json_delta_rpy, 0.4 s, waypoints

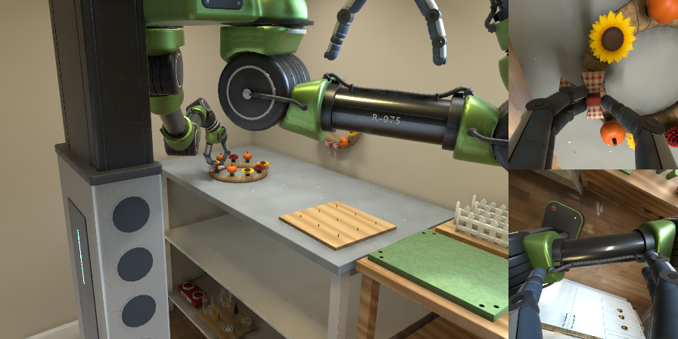R 172 -373 1351, 0 1 -100, 48 -88 -1, 126, tips 0 -75 146, 12 74 147, -12 74 147. L 533 708 866, 0 -3 -100, 99 -16 0, 16, tips 0 18 145, 12 -15 146, -12 -15 147. Base. Camera -339 -783 1371, 55 78 -30, 82 -58 1

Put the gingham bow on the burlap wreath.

{"right": {"position": {"x": 0.4, "y": 0.2, "z": 0.1}}, "left": {"position": {"x": 0.2, "y": -0.6, "z": -1.2}, "rotation": {"roll": -0.1, "pitch": 0.0, "yaw": 0.0}, "grip": 0.14, "thumb": {"thumb_x": 0.0, "thumb_y": 1.5, "thumb_z": 0.0}, "index": {"index_x": 0.0, "index_y": -1.6, "index_z": 0.0}, "middle": {"middle_x": 0.0, "middle_y": -1.5, "middle_z": 0.0}}, "base": {"forward": 0.0, "left": -0.1, "turn_left": 0.0}}
